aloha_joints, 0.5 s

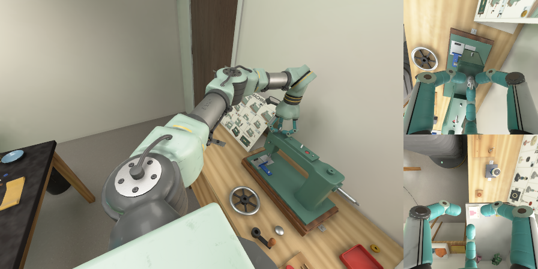R joints 146 74 -122 132 -105 120 -134, 304 -349 397, 0 0 -100, 86 -51 0, 40, tips 0 -28 133, 24 14 133, -24 14 133. L joints 94 44 -100 56 -116 104 24, 606 423 252, 0 -1 -100, 71 71 0, 20, tips 0 18 132, 16 -9 132, -16 -9 132. Torso joints 463. Base. Head 65 41. Camera 62 76 708, 32 68 -65, 90 -43 0
[1.646, 0.770, -1.737, 0.976, -2.025, 1.809, 0.420, 0.14, 0.000, 0.018, 0.132, 0.016, -0.009, 0.132, -0.016, -0.009, 0.132, 2.557, 1.286, -2.126, 2.310, -1.840, 2.102, -2.346, 0.28, 0.000, -0.028, 0.133, 0.024, 0.014, 0.133, -0.024, 0.014, 0.133, 0.463, 0.000, 0.000, 0.000, 1.127, 0.711]

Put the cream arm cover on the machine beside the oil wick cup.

[1.759, 0.759, -1.777, 0.959, -2.034, 1.921, 0.354, 0.27, 0.000, 0.028, 0.133, 0.024, -0.014, 0.132, -0.024, -0.013, 0.132, 2.557, 1.286, -2.126, 2.310, -1.840, 2.102, -2.346, 0.28, 0.000, -0.028, 0.133, 0.024, 0.014, 0.133, -0.025, 0.014, 0.132, 0.463, 0.000, 0.000, 0.000, 1.127, 0.712]
